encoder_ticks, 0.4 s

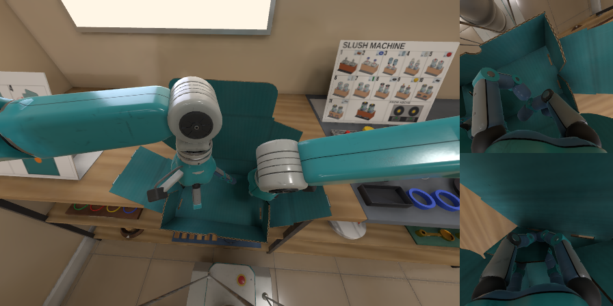R joints 47 19 -90 89 25 -73 -33, 370 -68 832, 36 -3 -93, -57 78 -25, 1, tips 0 -7 122, 7 0 123, 0 8 123, -7 0 122. L joints 39 19 -67 96 43 -100 3, 320 102 891, -5 17 -98, -31 93 18, 59, tips 0 -23 85, 19 0 91, 0 -96 109, -19 0 91. Torso joints 631. Base. Head 4 49. Camera 152 5 1222, 65 4 -76, 7 -100 0
2583,2265,1019,3063,2337,1215,1671,1,0,-7,122,7,0,123,0,8,123,-7,0,122,2486,2269,1284,3136,2533,905,2081,59,0,-23,85,19,0,91,0,-96,109,-19,0,91,631,0,0,2048,2091,2608

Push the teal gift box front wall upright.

2582,2262,1018,3046,2349,1224,1660,0,0,9,112,-14,-1,107,0,-16,106,13,-1,109,2503,2310,1154,3315,2561,881,2216,64,0,-24,86,19,0,91,0,-101,104,-19,0,90,631,0,0,2048,2093,2606
